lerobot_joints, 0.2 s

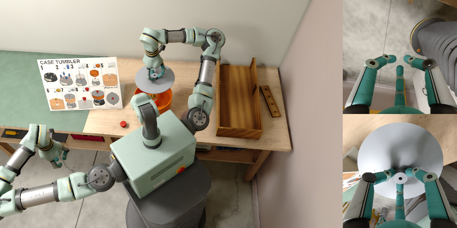R joints 122 51 -95 117 -106 122 32, 395 -241 263, 1 -1 -100, -99 12 -1, 26, tips 0 -20 147, 19 11 146, -19 11 146. L joints 111 76 -100 137 -117 115 -63, 314 340 141, 0 1 -100, 8 -100 -1, 20, tips 0 18 147, 15 -9 147, -15 -9 146. Torso joints 343. Base. Camera -389 191 1238, 46 -31 -83, -58 -82 -2
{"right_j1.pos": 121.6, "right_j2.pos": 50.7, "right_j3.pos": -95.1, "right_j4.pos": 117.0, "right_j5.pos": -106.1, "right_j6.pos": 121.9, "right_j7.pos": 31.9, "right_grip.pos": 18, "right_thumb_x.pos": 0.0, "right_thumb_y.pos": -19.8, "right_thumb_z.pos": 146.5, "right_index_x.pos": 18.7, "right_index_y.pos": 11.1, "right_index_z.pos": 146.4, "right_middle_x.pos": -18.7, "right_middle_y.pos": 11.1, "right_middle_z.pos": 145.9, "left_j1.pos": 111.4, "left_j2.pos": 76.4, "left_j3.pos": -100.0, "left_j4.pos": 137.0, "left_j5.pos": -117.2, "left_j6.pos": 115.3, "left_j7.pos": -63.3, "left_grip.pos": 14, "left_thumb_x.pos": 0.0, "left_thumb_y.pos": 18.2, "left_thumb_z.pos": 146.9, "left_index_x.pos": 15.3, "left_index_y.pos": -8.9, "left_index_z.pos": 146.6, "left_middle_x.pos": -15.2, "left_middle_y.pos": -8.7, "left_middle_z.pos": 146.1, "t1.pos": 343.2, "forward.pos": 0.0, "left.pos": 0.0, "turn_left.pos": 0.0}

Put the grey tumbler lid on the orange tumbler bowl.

{"right_j1.pos": 120.2, "right_j2.pos": 48.2, "right_j3.pos": -90.3, "right_j4.pos": 123.7, "right_j5.pos": -101.8, "right_j6.pos": 119.8, "right_j7.pos": 43.3, "right_grip.pos": 8, "right_thumb_x.pos": 0.0, "right_thumb_y.pos": -3.8, "right_thumb_z.pos": 139.4, "right_index_x.pos": -1.0, "right_index_y.pos": -1.3, "right_index_z.pos": 135.5, "right_middle_x.pos": 0.3, "right_middle_y.pos": -0.5, "right_middle_z.pos": 135.1, "left_j1.pos": 111.5, "left_j2.pos": 76.4, "left_j3.pos": -99.9, "left_j4.pos": 137.0, "left_j5.pos": -117.1, "left_j6.pos": 115.4, "left_j7.pos": -63.3, "left_grip.pos": 14, "left_thumb_x.pos": 0.0, "left_thumb_y.pos": 18.1, "left_thumb_z.pos": 147.0, "left_index_x.pos": 15.4, "left_index_y.pos": -9.4, "left_index_z.pos": 146.6, "left_middle_x.pos": -15.2, "left_middle_y.pos": -8.8, "left_middle_z.pos": 146.1, "t1.pos": 342.7, "forward.pos": 0.0, "left.pos": 0.0, "turn_left.pos": 0.0}
